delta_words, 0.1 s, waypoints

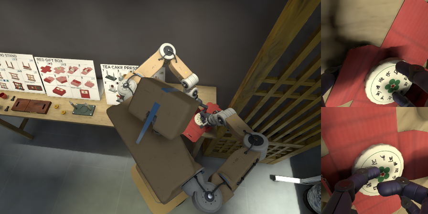R 221 1115 495, -21 92 34, -48 -40 78, 0, tips 0 0 146, 0 12 108. L 197 1123 577, 30 95 -7, 93 -31 -22, 60, tips 0 39 138, 0 -38 139. Base. Camera 1148, -5 88 48, 100 5 0

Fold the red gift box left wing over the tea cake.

R right 1 down 6 near 2 tipaway 0 open 10t500484506i500501501 L right 10 up 10 cw 8 close 1t500500500i500500500 B500500500
